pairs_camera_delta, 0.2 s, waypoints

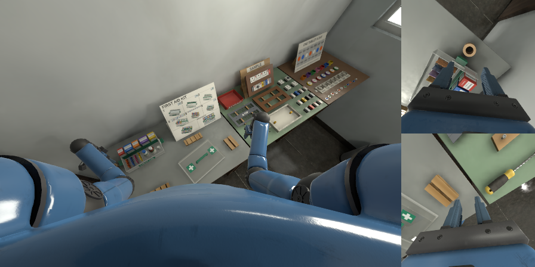R 326 20 913, 0 45 89, 100 -6 3, 32. L -577 165 842, 0 46 89, -85 -46 25, 64. Base. Camera 938, 0 -47 -88

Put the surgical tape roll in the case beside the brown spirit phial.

R: position x=+0 y=+0 z=+0 | L: position x=-8 y=+13 z=-1 rotation rx=+0.0 ry=+8.0 rz=+16.1 | base forward=+0 left=+0 turn_left=+0.0
